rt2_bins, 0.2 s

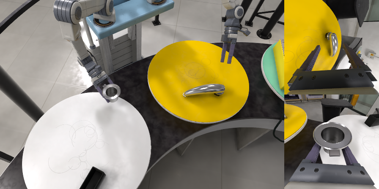R 681 -371 160, 89 13 -44, 15 -99 0, 59. L 866 231 249, 54 -46 -70, 59 -39 71, 80. Camera 1213 -550 1085, -43 29 -86, 55 83 1

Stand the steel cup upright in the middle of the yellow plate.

0 136 166 127 126 129 143 99 128 128 128 128 128 128 1
